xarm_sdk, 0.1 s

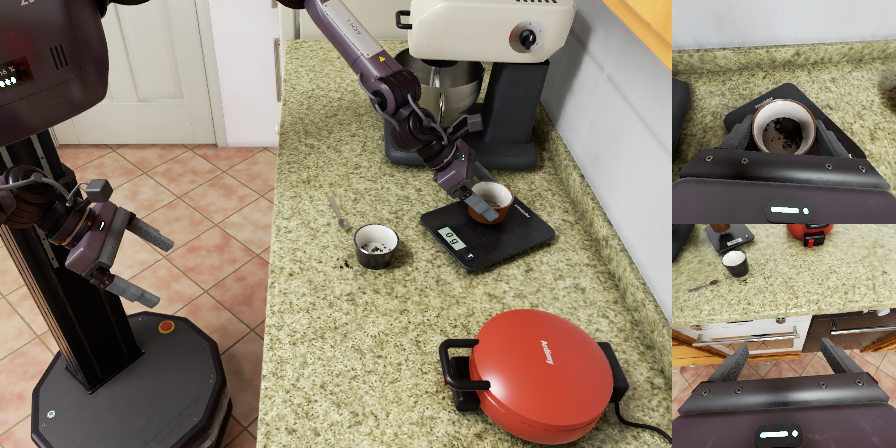R 394 -22 129, 53 47 -71, 67 -74 0, 104. L 669 538 69, 70 35 -62, 45 -89 0, 82. Camera 962 -299 762, -46 57 -68, 77 64 2
right.set_servo_cartesian([393.9, -21.7, 129.3, -180.0, -45.2, 41.9])
right.set_gripper_position(803)
left.set_servo_cartesian([668.6, 537.6, 68.7, 179.7, -51.9, 27.0])
left.set_gripper_position(637)

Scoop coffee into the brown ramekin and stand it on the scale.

right.set_servo_cartesian([393.2, -21.8, 129.3, -180.0, -45.2, 41.9])
left.set_servo_cartesian([684.1, 540.1, 56.9, 179.8, -52.3, 27.4])
left.set_gripper_position(539)
